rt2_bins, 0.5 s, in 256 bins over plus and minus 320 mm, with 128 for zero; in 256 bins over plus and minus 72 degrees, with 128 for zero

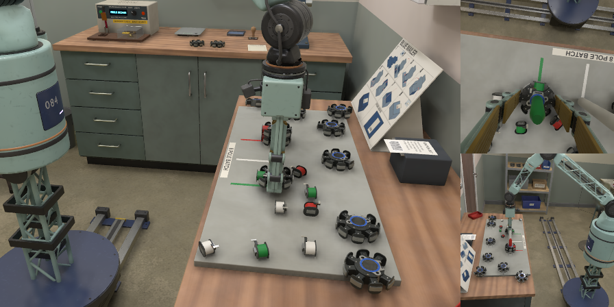R 816 -243 905, -1 0 -100, 1 100 0, 86. Base. Camera 807 -1071 1384, -10 88 -46, 99 12 1

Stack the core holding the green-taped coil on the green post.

0 128 128 122 128 128 128 109 128 128 128
